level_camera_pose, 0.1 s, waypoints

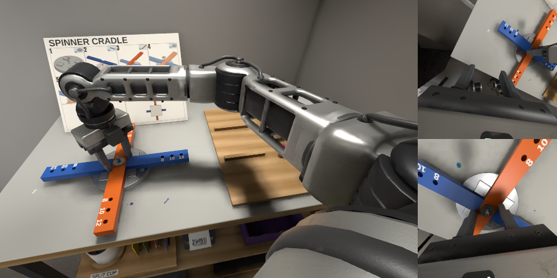R -237 355 339, -1 100 1, 57 0 82, 50. L -389 239 145, 3 94 34, 88 -19 44, 56. Base. Head -40 40. Camera 401, 0 64 76, 100 0 0
R441589335499600501557500582050 L403560286503594534588481544056 B500500500 E500500

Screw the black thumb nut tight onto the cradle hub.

R441584335500600500557500582050 L404560286503594533587481545056 E501500
